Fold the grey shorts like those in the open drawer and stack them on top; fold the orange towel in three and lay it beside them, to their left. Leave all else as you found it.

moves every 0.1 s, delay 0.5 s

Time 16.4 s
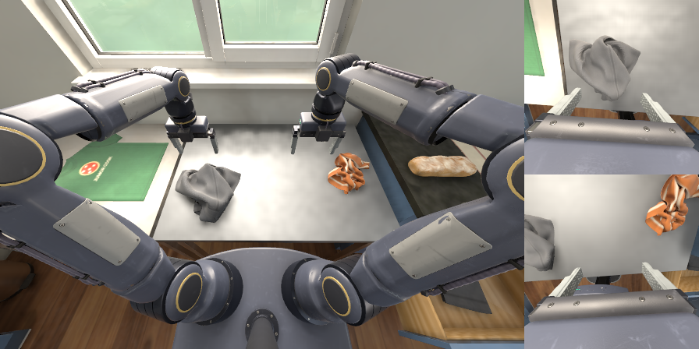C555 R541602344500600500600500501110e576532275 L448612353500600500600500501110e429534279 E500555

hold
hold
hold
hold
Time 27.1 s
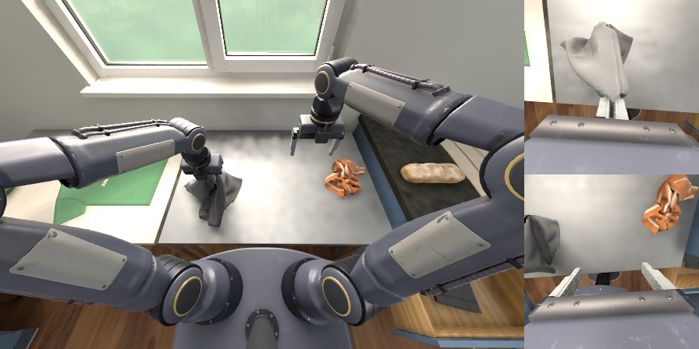C555 R541604344500600500600500501110e576532275 L459625335500599514600500500006e427532264 E500555

L512459512508500500500
L513458513508500500500
L515459513508500500500
L516458513509500500500
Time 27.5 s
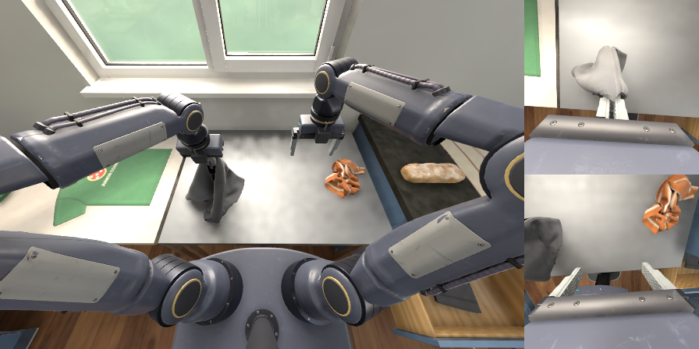C555 R541604344500600500600500501110e576532275 L462608340500597525600500500006e425532259 E500555

L516458512509500500500
L516458512508500500500
L518458513508500500500
L518458514508500500500
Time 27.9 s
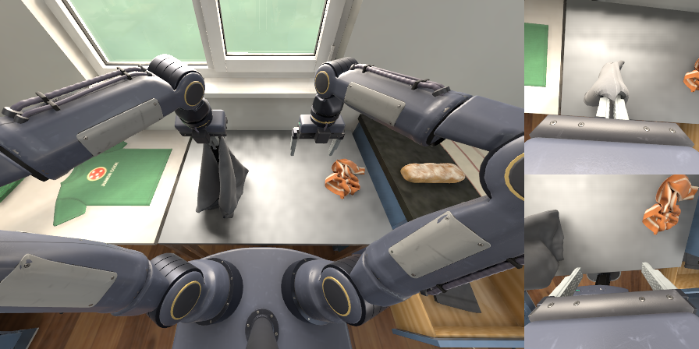C555 R541604344500600500600500501110e576532275 L467591346500594535600500500006e426532259 E500555

L519458513508500500500
L518460512508500500500
L511474507506500500500
hold
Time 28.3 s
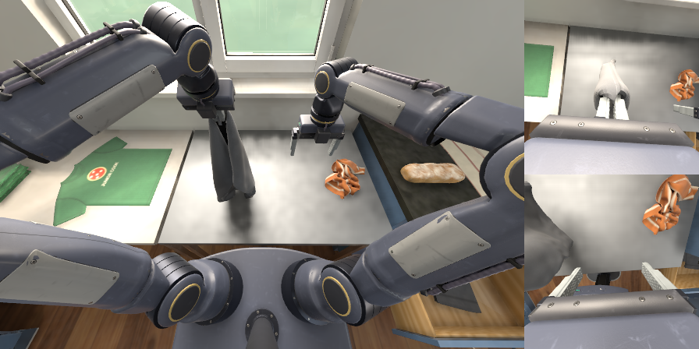C555 R541604344500600500600500501110e576532275 L473575351500589545600500500006e428531262 E500555

L500498499
hold
hold
hold
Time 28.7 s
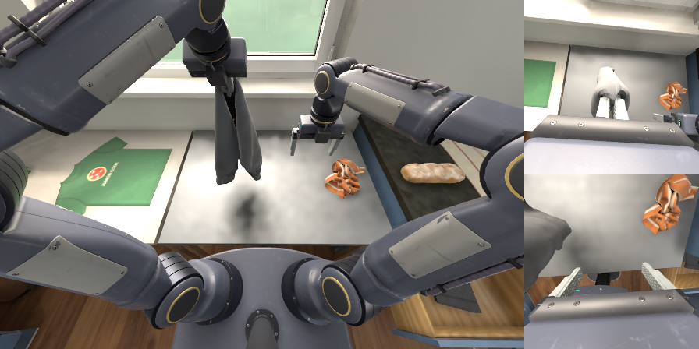C555 R541604344500600500600500501110e575532275 L482556358500583555600500500006e433531269 E500555

hold
hold
hold
hold
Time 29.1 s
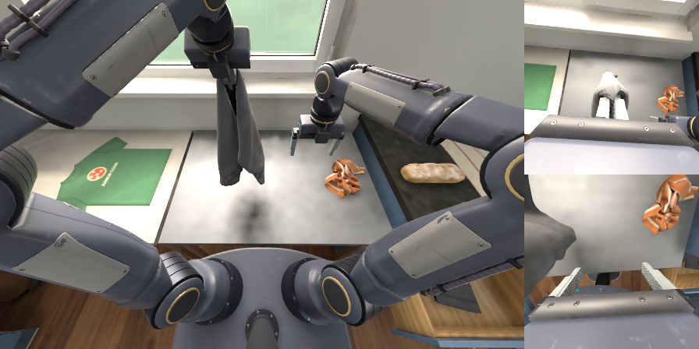C555 R541604344500600500600500501110e576532275 L483553359500582557600500500006e434531270 E500555

hold
hold
hold
hold
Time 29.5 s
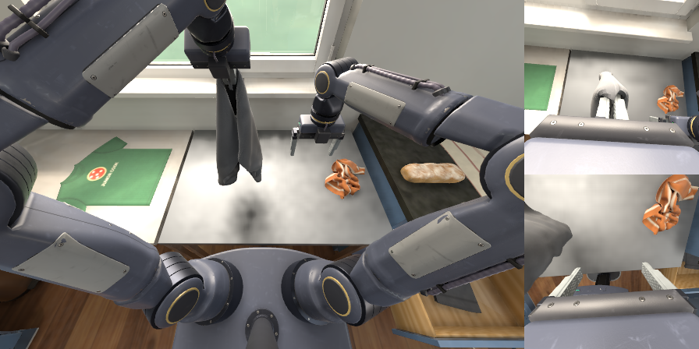C555 R541604344500600500600500501110e575532275 L483553359500582557600500500006e434531269 E500555

hold
hold
hold
hold
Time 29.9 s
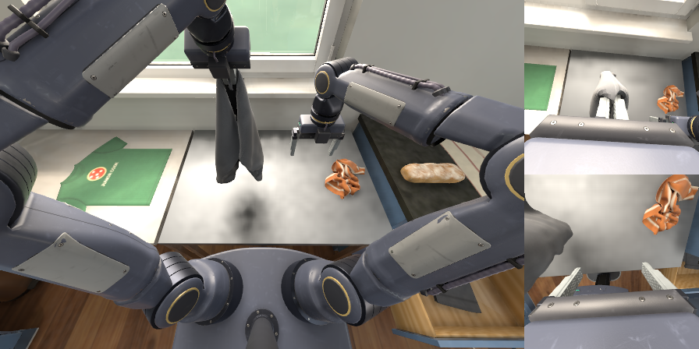C555 R541604344500600500600500501110e575532275 L483553359500582557600500500006e434531269 E500555

hold
hold
hold
hold
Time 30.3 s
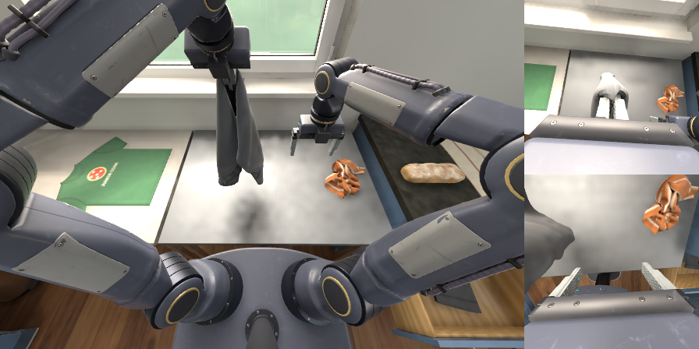C555 R541604344500600500600500501110e575532275 L483553359500582557600500500006e434531269 E500555

hold
hold
hold
hold
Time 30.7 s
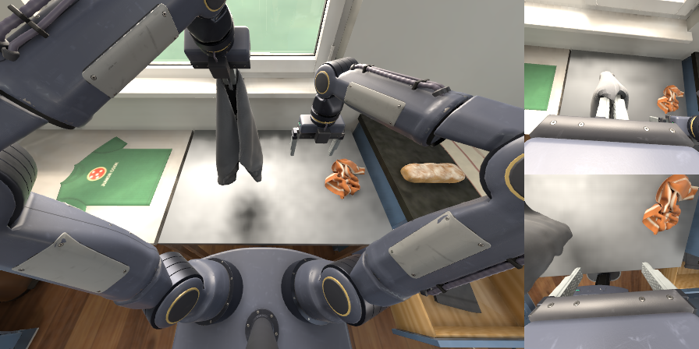C555 R541604344500600500600500501110e575532275 L483553359500582557600500500006e434531269 E500555

hold
hold
hold
hold
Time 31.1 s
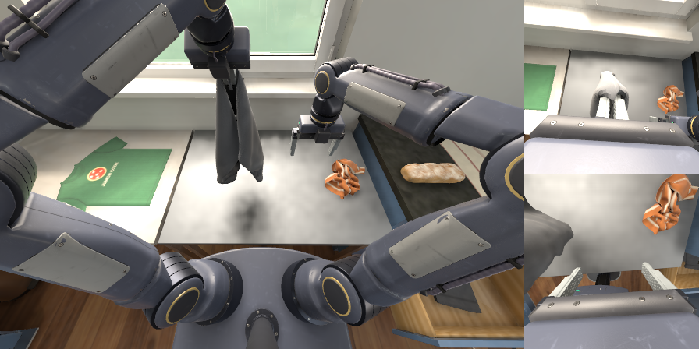C555 R541604344500600500600500501110e575532275 L483553359500582557600500500006e434531269 E500555

hold
hold
hold
hold
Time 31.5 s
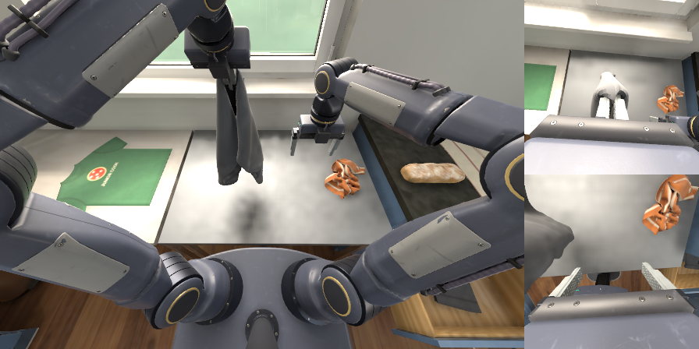C555 R541604344500600500600500501110e575532275 L483553359500582557600500500006e434531269 E500555

hold
hold
hold
hold
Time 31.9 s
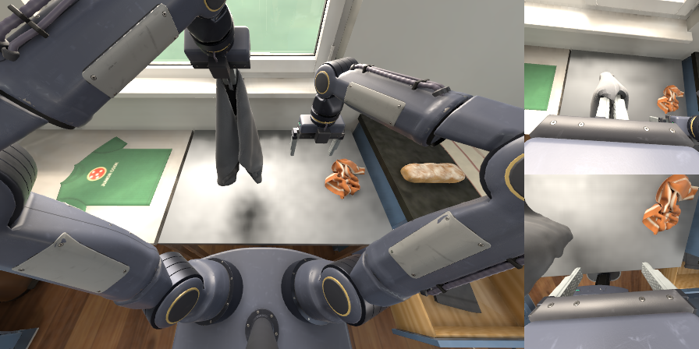C555 R541604344500600500600500501110e575532275 L483553359500582557600500500006e434531269 E500555

hold
hold
hold
hold
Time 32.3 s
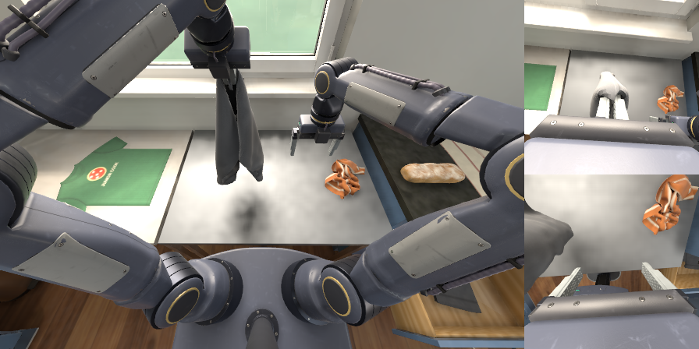C555 R541604344500600500600500501110e575532275 L483553359500582557600500500006e434531269 E500555

hold
hold
hold
hold
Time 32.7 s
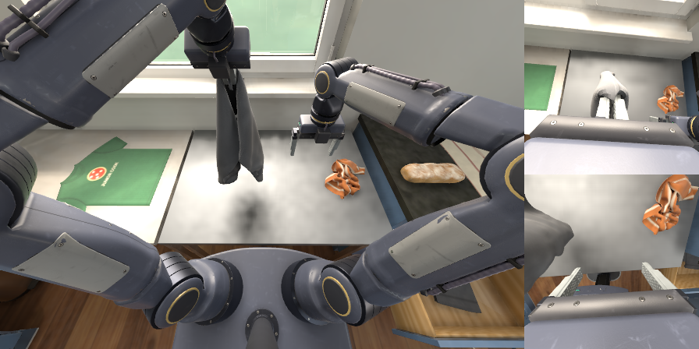C555 R541604344500600500600500501110e575532275 L483553359500582557600500500006e434531269 E500555

hold
hold
hold
hold
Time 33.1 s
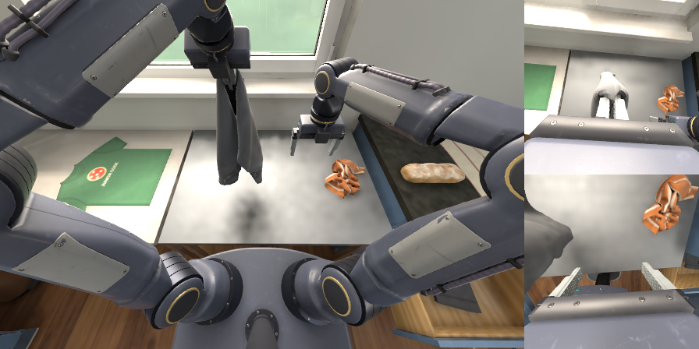C555 R541604344500600500600500501110e575532275 L483553359500582557600500500006e434531269 E500555

hold
hold
hold
hold
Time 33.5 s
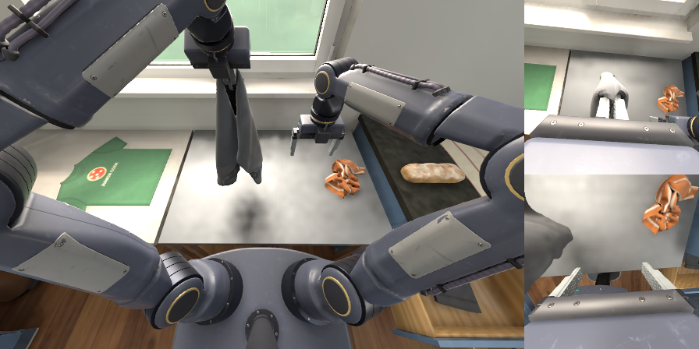C555 R541604344500600500600500501110e575532275 L483553359500582557600500500006e434531269 E500555

hold
hold
hold
hold
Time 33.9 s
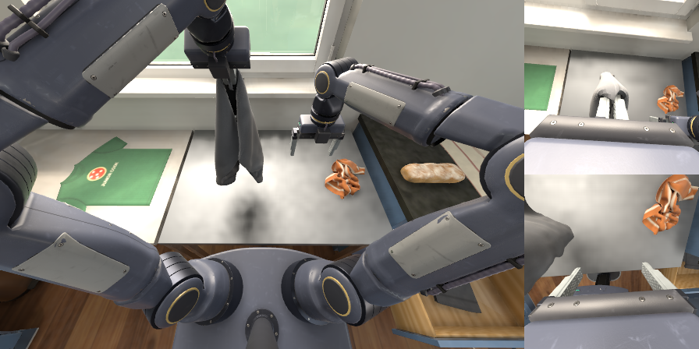C555 R541604344500600500600500501110e575532275 L483553359500582557600500500006e434531269 E500555

hold
hold
hold
hold
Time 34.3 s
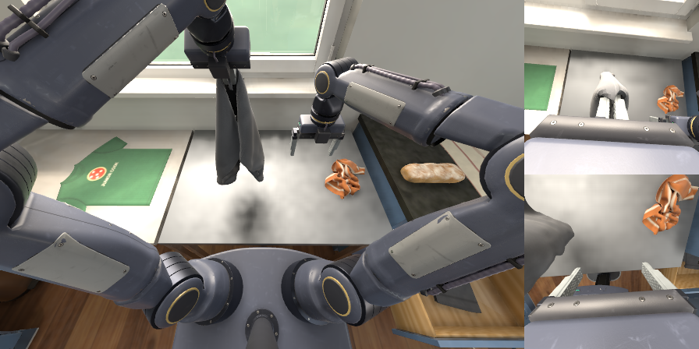C555 R541604344500600500600500501110e575532275 L483553359500582557600500500006e434531269 E500555

hold
hold
hold
hold
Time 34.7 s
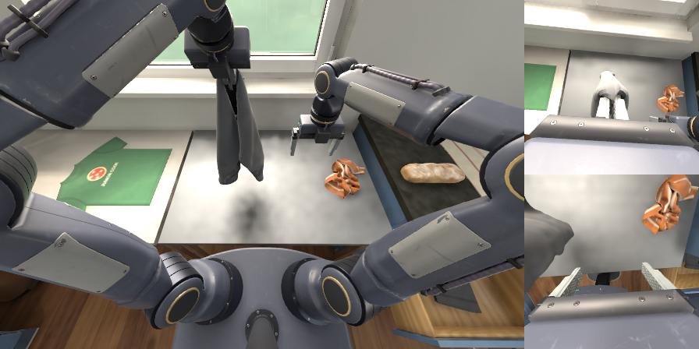C555 R541604344500600500600500501110e575532275 L483553359500582557600500500006e434531269 E500555

hold
hold
hold
hold
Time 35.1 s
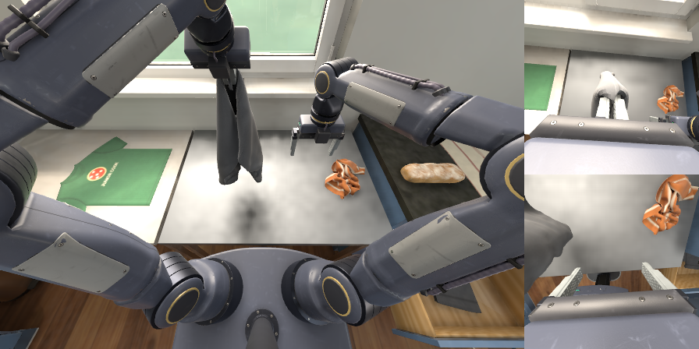C555 R541604344500600500600500501110e575532275 L483553359500582557600500500006e434531269 E500555

hold
hold
hold
hold
